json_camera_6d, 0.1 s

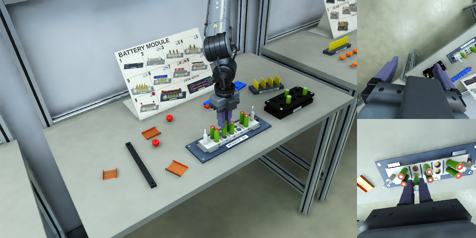R 165 12 1065, 8 80 59, 83 -38 40, 17. L 573 -168 826, 8 80 59, -95 -13 30, 94. Base. Camera 747, -8 -80 -59
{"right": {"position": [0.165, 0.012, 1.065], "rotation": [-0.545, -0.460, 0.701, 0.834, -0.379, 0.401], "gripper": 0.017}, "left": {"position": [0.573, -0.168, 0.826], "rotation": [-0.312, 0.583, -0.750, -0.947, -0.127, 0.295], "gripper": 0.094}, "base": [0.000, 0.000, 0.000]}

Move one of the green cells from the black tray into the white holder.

{"right": {"position": [0.165, 0.014, 1.066], "rotation": [-0.545, -0.460, 0.701, 0.834, -0.378, 0.402], "gripper": 0.000}, "left": {"position": [0.573, -0.167, 0.826], "rotation": [-0.312, 0.583, -0.750, -0.947, -0.127, 0.295], "gripper": 0.094}, "base": [0.000, 0.000, 0.000]}
